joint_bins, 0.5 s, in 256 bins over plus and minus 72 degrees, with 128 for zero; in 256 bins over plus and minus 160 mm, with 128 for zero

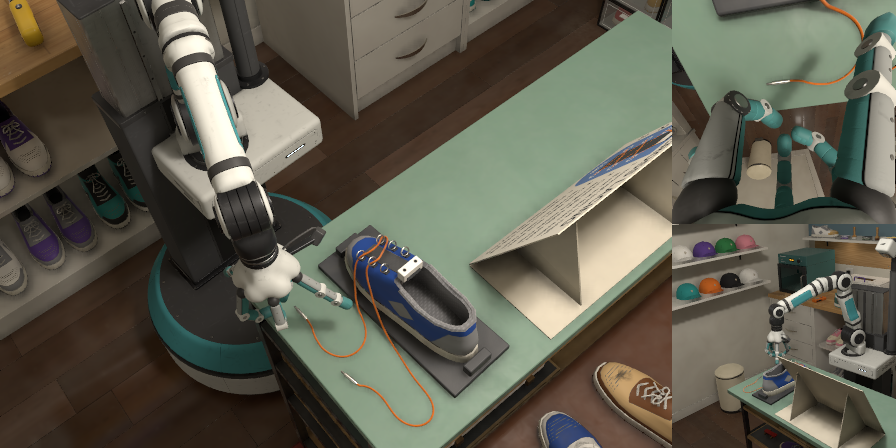R joints 21 7 102 2 66 41, 528 -174 62, 9 -1 -100, 46 -89 5, 18, tips 0 -17 132, 109 -35 133, 10 14 132, -10 14 132, -111 -36 131. Torso joints 454. Base. Camera 1087 -420 1114, -48 33 -81, 66 75 -8

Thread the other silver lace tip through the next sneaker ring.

127 125 135 127 124 173 30 128 128 128 128 128 128 128 128 128 128 128 128 128 128 128 128 128 128 128
